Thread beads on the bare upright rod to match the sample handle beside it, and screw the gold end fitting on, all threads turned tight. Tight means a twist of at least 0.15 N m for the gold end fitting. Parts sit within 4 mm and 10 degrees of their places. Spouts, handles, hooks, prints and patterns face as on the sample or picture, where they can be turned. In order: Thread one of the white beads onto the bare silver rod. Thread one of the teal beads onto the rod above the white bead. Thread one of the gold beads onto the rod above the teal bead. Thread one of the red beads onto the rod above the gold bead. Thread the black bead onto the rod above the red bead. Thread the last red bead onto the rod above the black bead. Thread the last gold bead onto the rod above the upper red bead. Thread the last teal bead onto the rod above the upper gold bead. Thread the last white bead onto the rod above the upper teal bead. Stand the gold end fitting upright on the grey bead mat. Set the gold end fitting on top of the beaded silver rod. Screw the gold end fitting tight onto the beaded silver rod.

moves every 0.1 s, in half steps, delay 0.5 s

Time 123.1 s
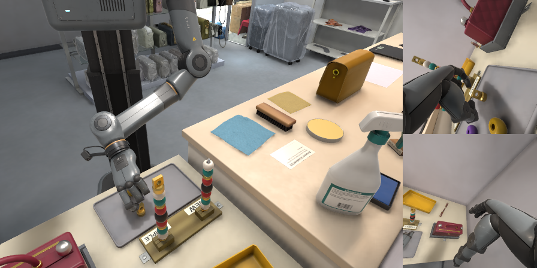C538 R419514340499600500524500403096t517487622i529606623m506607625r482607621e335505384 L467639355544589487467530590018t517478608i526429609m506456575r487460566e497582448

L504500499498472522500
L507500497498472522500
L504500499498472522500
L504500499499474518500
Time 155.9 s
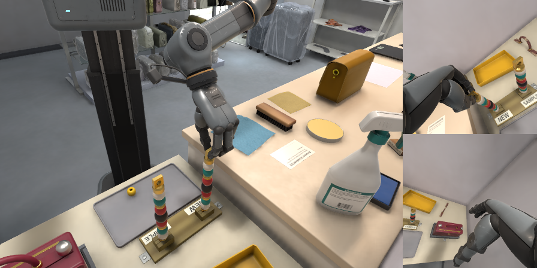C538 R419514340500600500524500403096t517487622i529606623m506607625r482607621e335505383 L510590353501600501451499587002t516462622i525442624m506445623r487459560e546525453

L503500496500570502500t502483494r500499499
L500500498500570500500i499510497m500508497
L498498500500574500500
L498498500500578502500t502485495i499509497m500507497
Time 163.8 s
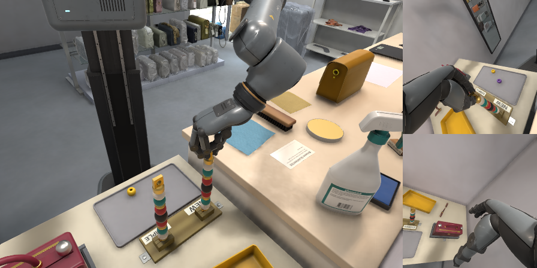C538 R419514339499600500524500403096t517487622i529606623m506607625r482607621e335505384 L509590352499600500599501514003t517463623i524443625m506444623r486458556e540522438

L500500500500494498500t500497499i500503499m500501499
L500500500500480498500t500499500i500501500m500500499
L500500500500458498500t500501500i500499500m500499500
L502500502500428498500t500501500i500498500m500499500
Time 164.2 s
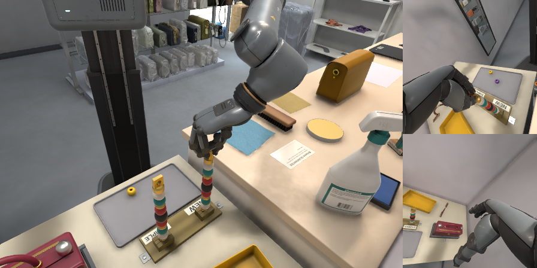C538 R419514340499600500524500403096t517487622i529606623m506607625r482607621e335505383 L510590353499600500599501512003t517463623i524443625m506444623r486458556e540522438

L501502504500412498500t500502500i500497500m500498500e529462562
L502500502500416500500t500503500i500496500m500497500
L500498500498424500500t500508500i501491500m500492501r500501503
L498500502498430500500t501509500i501491500m500490501r500501505
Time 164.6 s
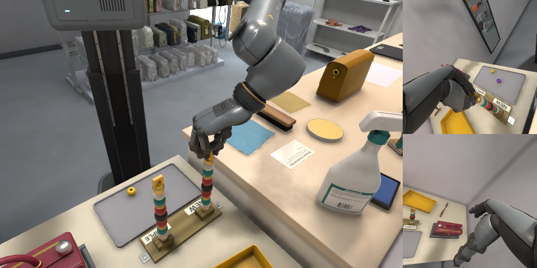C538 R419514340499600500524500403096t517487622i529606623m506607625r482607621e335505384 L510590352501600500594499535006t516465623i524442625m506443623r486458556e542521441

L496500501500434500500r500501505
L498500502500434500500r500501506
L500500500498430500500r500501505
L500500500498420500500
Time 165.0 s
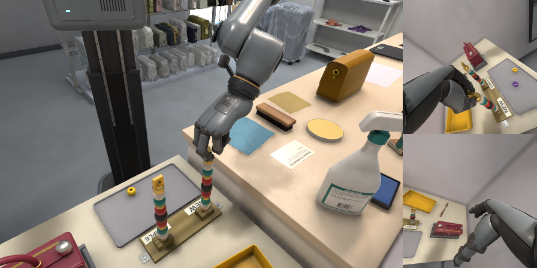C538 R419514340499600500524500403096t517487622i529606623m506607625r482607621e335505383 L510590353501600501561498579014t516468623i525437625m506439624r487458557e546514452

L500500500498412500500r500500502
L500500500498404498500
L498500498500400498500
L498500498500398498500
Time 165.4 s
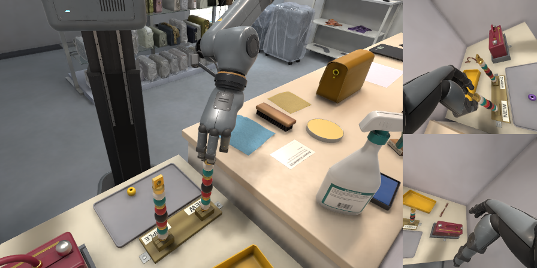C538 R419514340499600500524500403096t517487622i529606623m506607625r482607621e335505383 L510590353501600501515499599027t517475623i526431625m506431624r487460565e547515456

L500500500500396498500e463542428
L500500500500396498500
L498500500503402496500e450532428
L498500502503424496500
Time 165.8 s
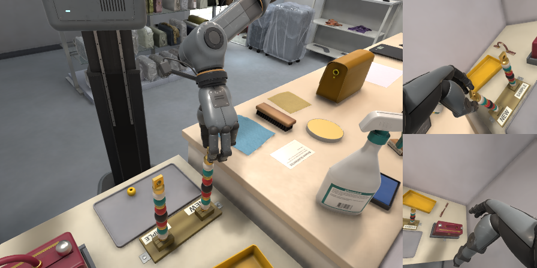C538 R419514340499600500524500403096t517487622i529606623m506607625r482607621e335505383 L510590353500600500447500585028t517475623i526431625m506431624r487460567e545524450

L498498502502450498500
L500500502502476500500
hold
hold
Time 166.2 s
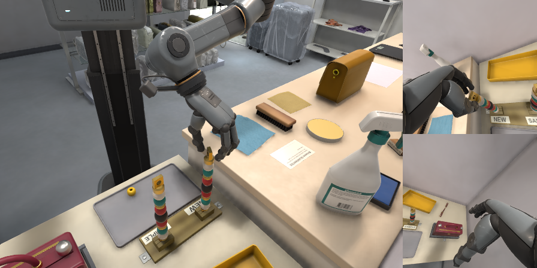C538 R419514340499600500524500403096t517487622i529606623m506607625r482607621e335505383 L510590353500600499403500525028t517475623i526431625m506431624r487460567e536532435

hold
hold
hold
hold
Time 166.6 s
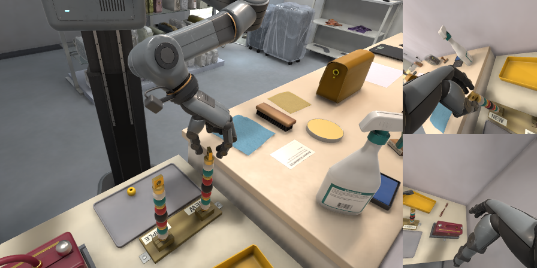C538 R419514340499600500524500403096t517487622i529606623m506607625r482607621e335505384 L510590353500600500400500502028t517475623i526431625m506431624r487460567e533535431

L500500500
hold
hold
Li500501500
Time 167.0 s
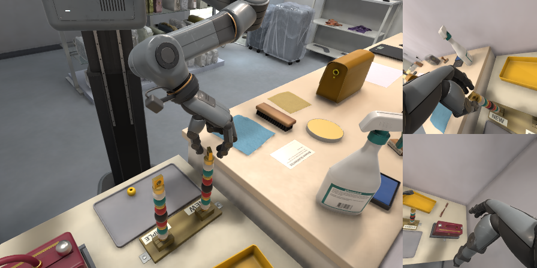C538 R419514340499600500524500403096t517487622i529606623m506607625r482607621e335505383 L510590353500600500400500502028t517475623i526431625m506431624r487460567e533535431

L500500500500502500500t500495500i499506500m500506500
L500500502500504500500t500489500i499512500m500511500
L502500502500506500500t500492500i499508500m500508500
L502500502500506500500t501491498i500505498m500504498r500500499
L500500500500504500500t500501500i500503500m500502500r500501500
L500498500500506500500t500497499i500503499m500502499
L500498500500516500500t501482494i499511497m500509497r500500498
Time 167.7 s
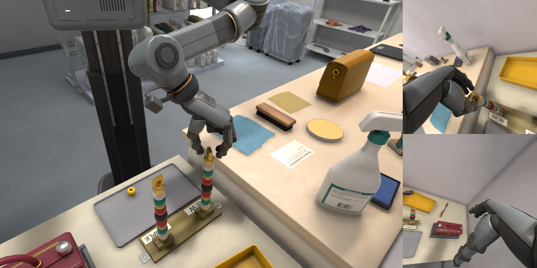C538 R419514340499600500524500403096t517487622i529606623m506607625r482607621e335505383 L510590353500600500400500504017t517470623i525437625m506437625r487460567e533535431

L500500500500530500500t504468485i499517493m500515493r500500497
L500500500498556502500t505468484i499518492m500514493r500500497
L502500502498578502500t505471485r500500497e541464552
L502498502500586502500t504474488i499517493m500511494r500500497
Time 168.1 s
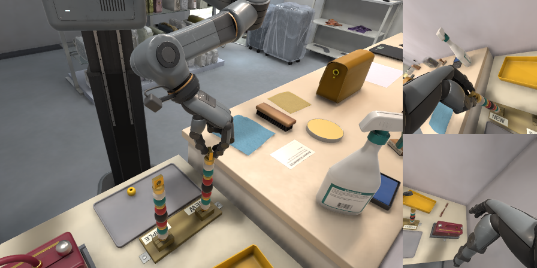C538 R419514340499600500524500403096t517487622i529606623m506607625r482607621e335505383 L510590353500600500400500510007t517466623i524442624m506442623r487460566e534534432

L500498502500588502500t504478490i499515494m500510495r500500497
L500500500500590502500t503481492i499512495m500508496r500500497
L500500500500590502500t503484494i499510496m500507497
L500500500500588502500t502487495i499509497m500505498r500499498
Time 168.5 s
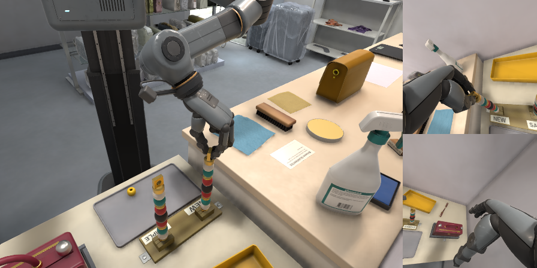C538 R419514340500600500524500403096t517487622i529606623m506607625r482607621e335505384 L510590353501600500411501546001t517461622i524443624m506445623r487460563e540530439

L500500500500588502500t502489496e512462535
L500500498500584502500i499508497m500504498r500499499
Re500500500 L500500498500578502500t502490497r500499499e500456500
L500500498500574502500r500499499
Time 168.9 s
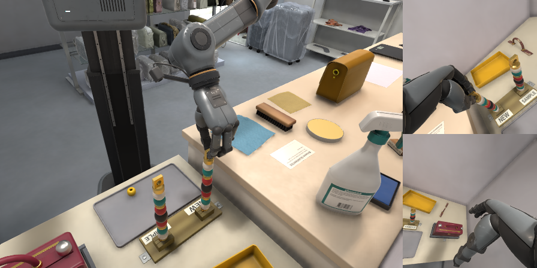C538 R419514340500600500524500403096t517487622i529606623m506607625r482607621e335505383 L510590353501600500459500591001t517462622i524443624m506445623r487460559e546523452

L502500498500568502500t502488496r500499499
L502500498500566502500
L500500498500568500500t502486495i499509497m500505498r500499499
L498500500500572500500t502485495
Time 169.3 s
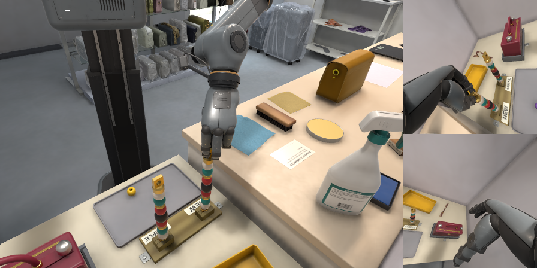C538 R419514340499600500524500403096t517487622i529606623m506607625r482607621e335505384 L510590353501600500521499598002t517463622i524443624m506445623r487459558e547514456

L496500501500580502500m500506498
L496500501500586502500
L496500499500574500500t502487496m500505498
L498500500500554500500t502489496i499508497m500504498
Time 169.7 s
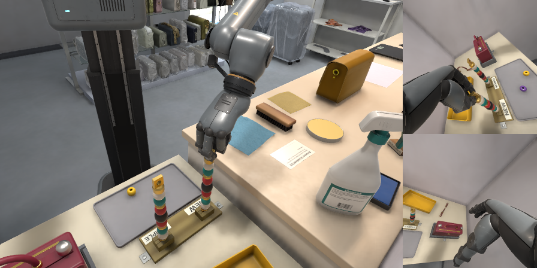C538 R419514340499600500524500403096t517487622i529606623m506607625r482607621e335505384 L510590353501600500566500575002t517463622i524443624m506445623r486458556e546513451

L500500502502532500500t502490497i499507497
L500500502502514498500t501495498i500505498m500501499
Lt501495499
Li500504499
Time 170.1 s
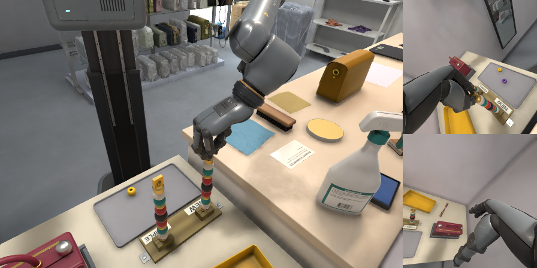C538 R419514340499600500524500403096t517487622i529606623m506607625r482607621e335505384 L510590353500600499596500527002t517463623i524443625m506446623r486457556e542520441

Lt501493498i500505498m500502499
hold
L500500500500496500500t501495499i500504499
L500500500500484502500t500499500i500501500m500501500
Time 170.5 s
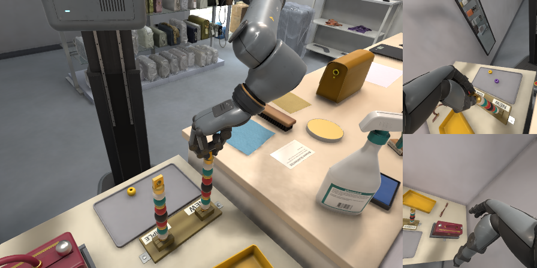C538 R419514340499600500524500403096t517487622i529606623m506607625r482607621e335505384 L509590353500600500599500512003t517464623i524443624m506445623r486457556e540522437

L502500502498466502500t500501500i500499500m500499500
L502500502500436500500t500501500i500498500m500498500
L504500503500414498500t500502500i500497500m500498500e528460558
L502500502500416500500t500503500i500497500m500497500e519448548
L500498502498426500500t500507500i501493500m500494500r500501502
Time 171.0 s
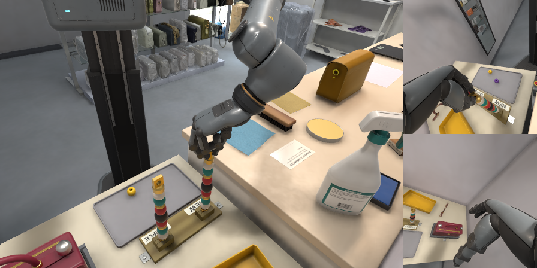C538 R419514340499600500524500403096t517487622i529606623m506607625r482607621e335505384 L509590352500600500599500515003t517464623i524443625m506445623r486457556e540521438

L500500500500432500500t500509500i501491500m500490501r500502506
L498500500500436500500m500491501r500503507
L498500502500440500500r500502506
L498498502498440502500r500500505
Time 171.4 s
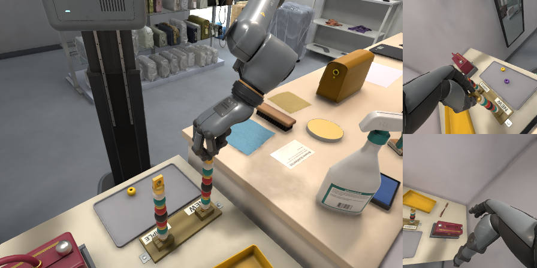C538 R419514340499600500524500403096t517487622i529606623m506607625r482607621e335505383 L510590353500600500575499566009t517466623i525440625m506442623r486457556e545514449

L500500502500432500500i500499500e503514507
L500500500500420500500
L500498498498410500500
L500500498500404498500
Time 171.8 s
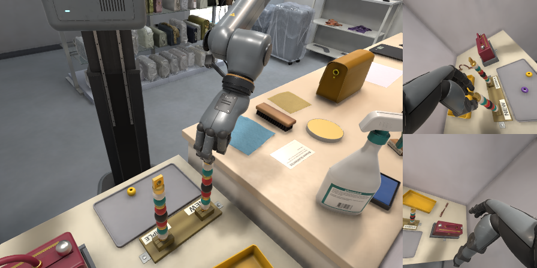C538 R419514340500600500524500403096t517487622i529606623m506607625r482607621e335505383 L510590353501600501540499591026t517475623i525432625m506432624r487460562e547510454

L500500498500398498500
L498500500500396498500e472532432
L498500500500396498500
L500498498502398498500
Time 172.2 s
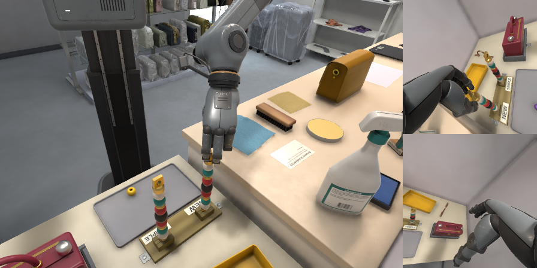C538 R419514340499600500524500403096t517487622i529606623m506607625r482607621e335505384 L510590353500600500487500599028t517475623i526431625m506431624r487459566e547515454

L498498500502408498500
L498498502502430498500e463518448
L500500502502454498500
L500500502502478500500
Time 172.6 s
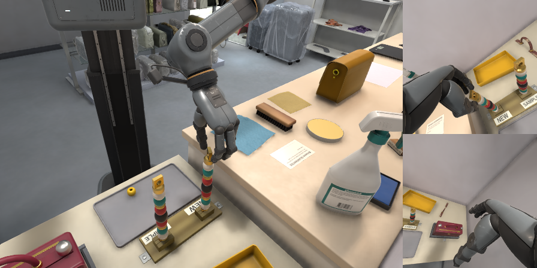C538 R419514340499600500524500403096t517487622i529606623m506607625r482607621e335505383 L510590353499600499422500563028t517475623i526431625m506431624r487459566e541523441

hold
hold
hold
L500500500500504498500t500496500i500504500m500504500
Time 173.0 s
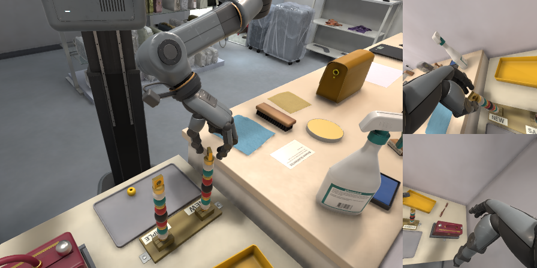C538 R419514340499600500524500403096t517487622i529606623m506607625r482607621e335505384 L510590353500600499400500504028t517475623i526431625m506431624r487459566e534528430

L498500500502506498500i500505500
Lt500496500i500505500m500504500
L500498500500504500500t500497500i500505500m500504500
L500498500500506500500t500497500i500505500m500504500
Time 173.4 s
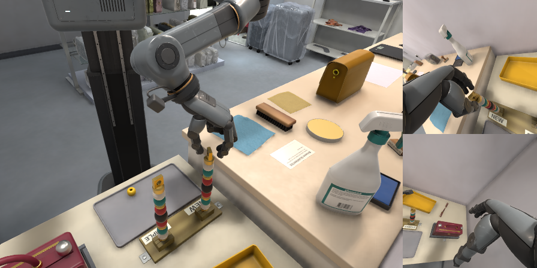C538 R419514340499600500524500403096t517487622i529606623m506607625r482607621e335505383 L510590354500600499400500501028t517475623i526431625m506431624r487459566e534528430

L500500500500508500500t500497500i500505500m500504500
L500500500500518500500t500497500i500505500m500505500
L500500502500530500500t500496500m500504500
L502500500500554502500t500496500
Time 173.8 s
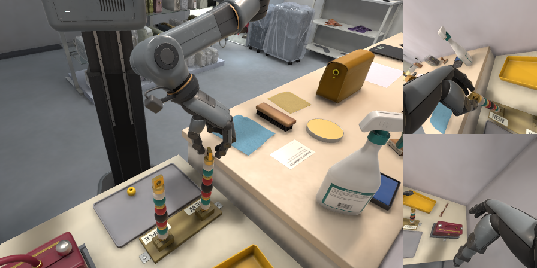C538 R419514340499600500524500403096t517487622i529606623m506607625r482607621e335505383 L510590353500600500400500505018t517471623i525437625m506436624r487459566e534528430

L502502500500576502500t500494498i500504498m500502499
L502502502500588502500t502481493i499512496m500508496r500500498e538468560
L500500502500590502500t504471487i499517493m500513493r500500497
L500498500500588502500t504475489m500510495r500500497
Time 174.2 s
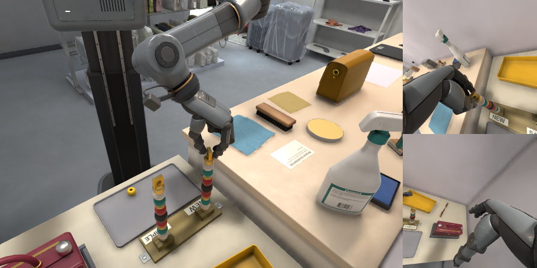C538 R419514340499600500524500403096t517487622i529606623m506607625r482607621e335505383 L510590353501600500401501515010t517468623i525441625m506441624r487459566e536527432

L500498500500588502500t504476490m500510495r500500497
L500498500500590502500t503479491i499514494r500500497e517466550
L500498500499588504500t503482493i499513495m500508497r500500497
L500498500499582504500t503484494i499510496m500506497r500500497
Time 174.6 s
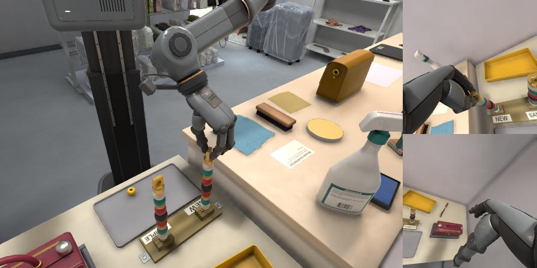C538 R419514340500600500524500403096t517487622i529606623m506607625r482607621e335505383 L510590353501600501425500566002t517463622i524444624m506445623r487459565e543521444

L500500498500578502500t502487495i499509497m500505498e498462500
L500500498500572502500t502489496i499508497m500504498r500499498
L503498496500564502500t502490497m500503499r500499498
L502498498500560500500t502491498
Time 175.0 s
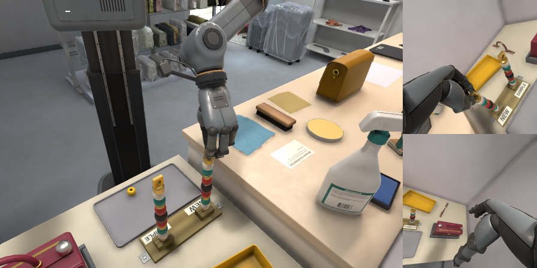C538 R419514340500600500524500403096t517487622i529606623m506607625r482607621e335505384 L510590353501600501482499598001t516463622i524444624m506446623r487459561e547515454

L500500500500566500500t502491497i499507498r500499499e494518477
L498500500500572502500m500502499e494542477
L496500501500576502500t501491497r500499499
L496500501502582502500t501492498i500506498
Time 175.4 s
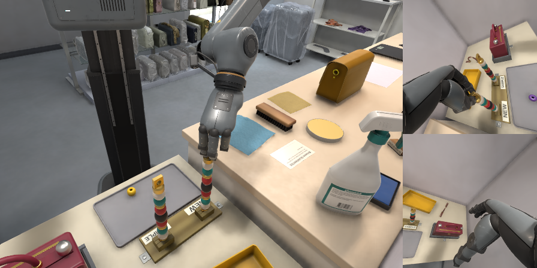C538 R419514340499600500524500403096t517487622i529606623m506607625r482607621e335505384 L510590353501600501543499590002t517464623i524444624m506446623r487459558e546508453

L498498500502580502500
L498498500500562500500
L498500500500540500500t501493498
L500498502500518500500t501494498i500505498m500501499
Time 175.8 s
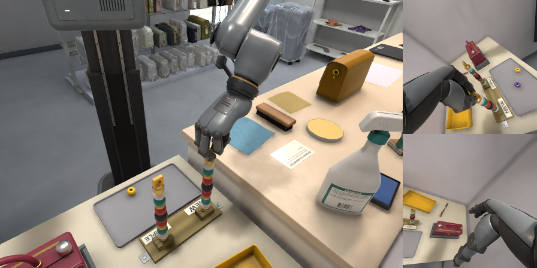C538 R419514340499600500524500403096t517487622i529606623m506607625r482607621e335505384 L510590353501600500578499563003t517464623i524444625m506446623r486458557e545514447

hold
hold
L500500500t501493498
Lt502491497i499507498m500503499
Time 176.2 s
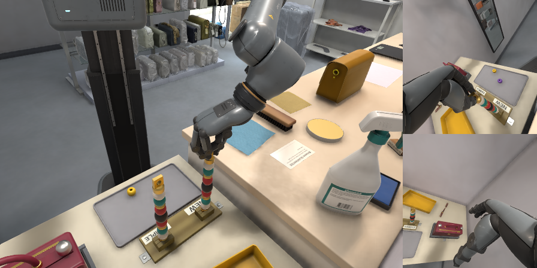C538 R419514339499600500524500403096t517487622i529606623m506607625r482607621e335505384 L509590352500600500599500516003t517464623i524444625m506446623r486457556e540520437

L498498500500496498500t501494498i500504498m500502499
L500498500500482498500t500499500i500501500m500501500
L502500502500460500500t500501500i500499500m500499500e518480532
L502500502500430498500t500502500i500498500m500498500
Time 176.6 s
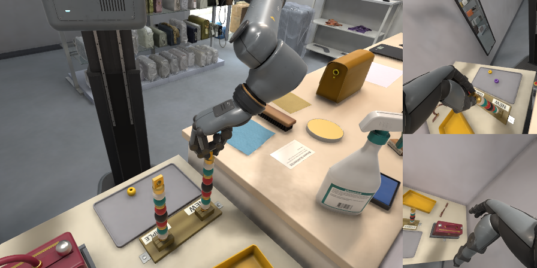C538 R419514340499600500524500403096t517487622i529606623m506607625r482607621e335505384 L510590353500600500599500512003t517464623i524444625m506445623r486457556e540521437

L502500502500412498500t500502500i500497500m500497500
L502500502498418500500t500503500i500497500m500497500e519456550
L500500502498430500500t500507500i501491500m500492500r500501503
L500500500498436500500t500508500i501490500m500490501r500501505
